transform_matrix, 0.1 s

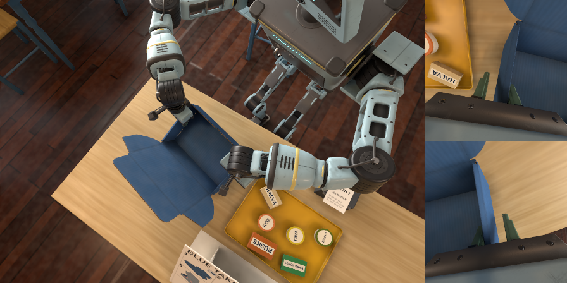R 566 -145 87, -1 -1 -100, 0 -100 1, 29. L 572 145 80, 1 -1 -100, -1 -100 1, 30. Base. Camera 734 229 946, -21 -25 -94, -72 69 -2
right matrix: 1.000 -0.002 -0.006 0.566 -0.002 -1.000 -0.010 -0.145 -0.006 0.010 -1.000 0.087; gripper: 0.029
left matrix: 1.000 -0.012 0.006 0.572 -0.012 -1.000 -0.015 0.145 0.007 0.014 -1.000 0.080; gripper: 0.030
base: 0.000 0.000 0.000

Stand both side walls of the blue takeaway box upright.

right matrix: 1.000 -0.002 -0.004 0.567 -0.002 -1.000 -0.014 -0.149 -0.004 0.014 -1.000 0.086; gripper: 0.028
left matrix: 1.000 -0.007 0.006 0.573 -0.007 -1.000 -0.005 0.151 0.006 0.005 -1.000 0.073; gripper: 0.028
